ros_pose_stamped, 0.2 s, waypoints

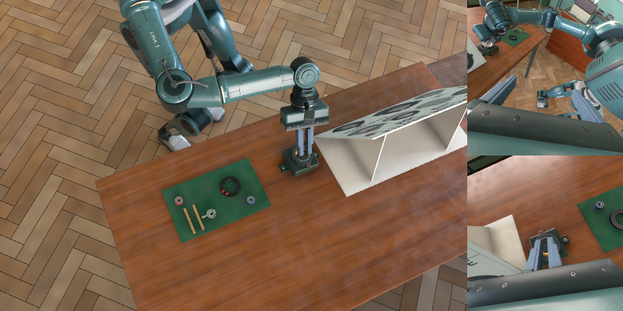R 612 -240 938, 44 -37 -81, -64 -77 1, 11. L 383 97 1143, -25 -80 -54, -97 18 18, 110. Base. Camera 716 -760 1918, -22 36 -91, 79 61 5
right_pose: {position: {x: 0.6119, y: -0.2402, z: 0.9378}, orientation: {x: 0.897, y: -0.320, z: 0.286, w: 0.106}}
right_gripper: {position: 0.0113}
left_pose: {position: {x: 0.3833, y: 0.0970, z: 1.1425}, orientation: {x: 0.595, y: -0.646, z: 0.241, w: 0.413}}
left_gripper: {position: 0.1100}
base: {forward: 0.0000, left: 0.0000, turn_left: 0.000}

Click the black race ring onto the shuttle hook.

right_pose: {position: {x: 0.6023, y: -0.2578, z: 0.9605}, orientation: {x: 0.894, y: -0.329, z: 0.284, w: 0.109}}
left_pose: {position: {x: 0.3831, y: 0.0970, z: 1.1427}, orientation: {x: 0.595, y: -0.646, z: 0.241, w: 0.413}}
